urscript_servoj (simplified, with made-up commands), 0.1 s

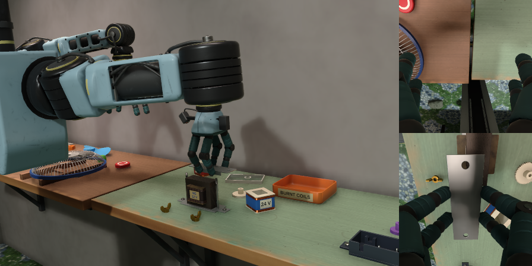R joints 111 80 -110 128 93 -87 47, 375 -298 114, 0 1 -100, 100 0 0, 30, tips 19 -23 130, 19 24 131, -19 24 131, -19 -23 131. L joints 108 31 -90 100 -73 97 -20, 440 80 226, 0 0 -100, 0 -100 0, 112, tips 19 66 131, 19 -66 131, -19 -66 131, -19 66 131. Torso joints 639. Base. Camera -332 -894 367, 73 65 -18, 65 -75 -6
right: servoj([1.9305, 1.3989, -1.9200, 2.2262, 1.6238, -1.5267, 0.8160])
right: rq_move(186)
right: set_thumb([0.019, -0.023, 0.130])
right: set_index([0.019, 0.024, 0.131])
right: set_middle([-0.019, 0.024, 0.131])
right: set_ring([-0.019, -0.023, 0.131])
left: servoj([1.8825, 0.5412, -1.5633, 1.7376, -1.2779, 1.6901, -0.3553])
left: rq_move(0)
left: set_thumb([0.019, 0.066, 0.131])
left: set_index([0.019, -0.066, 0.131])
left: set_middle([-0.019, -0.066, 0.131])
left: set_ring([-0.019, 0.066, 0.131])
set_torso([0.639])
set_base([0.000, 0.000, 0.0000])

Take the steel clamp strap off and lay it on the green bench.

right: servoj([1.9165, 1.6117, -1.9122, 2.2298, 1.5642, -1.5784, 0.6213])
right: rq_move(219)
right: set_thumb([0.019, -0.011, 0.126])
right: set_index([0.019, 0.004, 0.124])
right: set_middle([-0.019, 0.005, 0.125])
right: set_ring([-0.019, -0.005, 0.124])
left: servoj([1.8824, 0.5408, -1.5638, 1.7367, -1.2787, 1.6903, -0.3560])
set_base([0.000, 0.000, 0.0003])
